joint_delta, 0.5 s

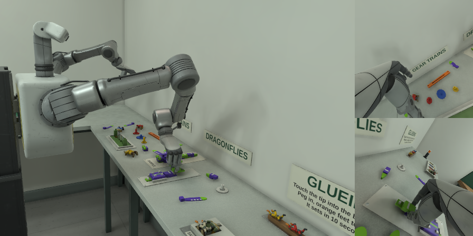R joints 103 43 -119 102 -86 86 -12, 511 -215 37, 0 -2 -100, -9 -100 2, 7, tips 16 35 134, 17 66 135, 7 49 68, -11 46 60. L joints 62 95 -36 111 -92 77 -144, 536 365 305, 0 0 -100, -100 0 0, 73, tips 9 10 133, 16 -112 134, 6 -47 80, -11 -44 72. Torso joints 660. Base. Camera -75 -1167 545, 51 82 -25, 85 -52 4

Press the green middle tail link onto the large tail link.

R488490497494490495504493t504541480i509459477m500500500r500499501 L500500500500500500500501t500500500i500500501m500499501r500500500 B500500500
